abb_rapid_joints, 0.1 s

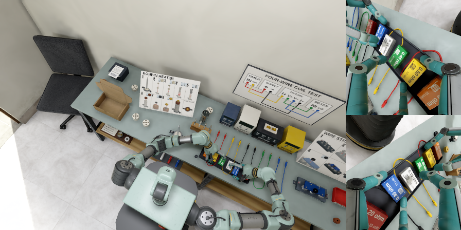R joints 85 67 -114 89 149 -61 -14, 450 -331 41, 2 61 -79, 88 37 31, 79, tips 0 -48 146, 41 24 146, -41 24 146. L joints 48 -2 -56 82 84 -91 59, 471 -194 42, 0 -61 -79, -87 39 -30, 82, tips 0 49 147, 42 -24 147, -42 -24 147. Torso joints 368. Base. Camera -57 -56 1442, 42 18 -89, 47 -88 5
T_ROB_R: MoveAbsJ [84.9,66.9,-114.0,89.3,149.0,-61.3,-13.6], vmax, fine, tool0;
T_ROB_R: g_MoveTo 79.1;
T_ROB_R: Set_thumb [0.0,-47.8,146.3];
T_ROB_R: Set_index [41.1,23.8,146.4];
T_ROB_R: Set_middle [-40.9,23.9,146.1];
T_ROB_L: MoveAbsJ [47.6,-1.9,-55.9,82.2,84.0,-90.5,59.0], vmax, fine, tool0;
T_ROB_L: g_MoveTo 82.1;
T_ROB_L: Set_thumb [0.0,49.4,146.8];
T_ROB_L: Set_index [42.3,-24.5,146.8];
T_ROB_L: Set_middle [-42.3,-24.5,146.7];
Set_torso [368.3];
Set_base [0.0,0.0,0.0];

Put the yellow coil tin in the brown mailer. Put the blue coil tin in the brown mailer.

T_ROB_R: MoveAbsJ [84.3,66.7,-113.9,89.0,148.9,-61.0,-14.0], vmax, fine, tool0;
T_ROB_R: g_MoveTo 79.8;
T_ROB_R: Set_thumb [0.0,-48.6,146.6];
T_ROB_R: Set_index [41.4,24.5,146.7];
T_ROB_R: Set_middle [-41.3,24.2,146.1];
T_ROB_L: MoveAbsJ [47.3,-1.9,-55.9,81.8,83.6,-90.1,58.4], vmax, fine, tool0;
T_ROB_L: g_MoveTo 81.9;
T_ROB_L: Set_thumb [0.0,49.4,146.9];
T_ROB_L: Set_index [42.3,-24.1,146.9];
T_ROB_L: Set_middle [-42.3,-24.0,146.9];
Set_base [0.1,-0.1,0.0];
